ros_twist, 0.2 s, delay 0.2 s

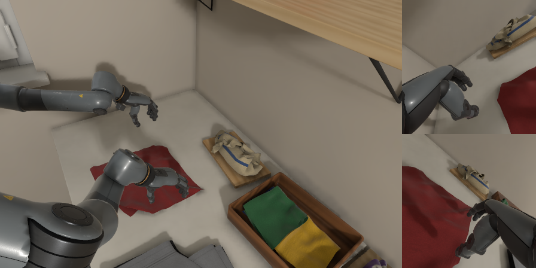R 529 -2 45, 2 0 -100, 99 13 2, 77, tips 17 0 124, 28 94 125, 6 94 124, -17 93 121. L 546 311 107, 8 2 -100, -96 -28 -8, 48, tips 16 -15 123, 26 -79 125, 6 -79 125, -15 -79 121. Camera 405 -538 740, 31 70 -64, 92 -38 3

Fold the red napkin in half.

right_twist: {linear: {x: -0.035, y: 0.024, z: 0.003}, angular: {x: 0.00, y: 0.00, z: 0.00}}
right_gripper: {position: 0.068}
right_thumb: {thumb_x: 0.000, thumb_y: -0.005, thumb_z: 0.000}
right_index: {index_x: 0.002, index_y: -0.005, index_z: 0.000}
right_middle: {middle_x: 0.000, middle_y: -0.009, middle_z: 0.000}
right_ring: {ring_x: 0.000, ring_y: 0.006, ring_z: -0.002}
left_twist: {linear: {x: -0.084, y: -0.097, z: -0.055}, angular: {x: -0.01, y: 0.06, z: -0.15}}
left_gripper: {position: 0.054}
left_thumb: {thumb_x: 0.000, thumb_y: 0.000, thumb_z: 0.000}
left_index: {index_x: 0.000, index_y: 0.000, index_z: 0.000}
left_middle: {middle_x: 0.000, middle_y: 0.000, middle_z: 0.000}
left_ring: {ring_x: 0.000, ring_y: 0.000, ring_z: 0.000}
